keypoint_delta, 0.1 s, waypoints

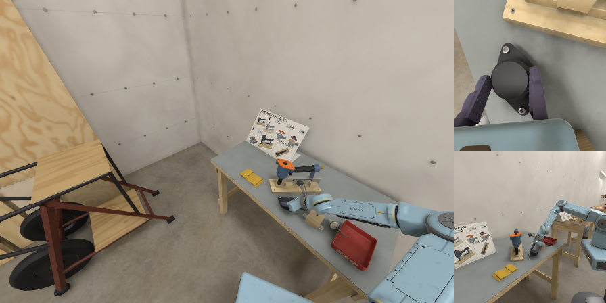R 352 727 482, -33 72 61, 88 0 47, 52. Camera 1582, 0 63 78, 100 0 0

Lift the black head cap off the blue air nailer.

R502510500506500501489500495
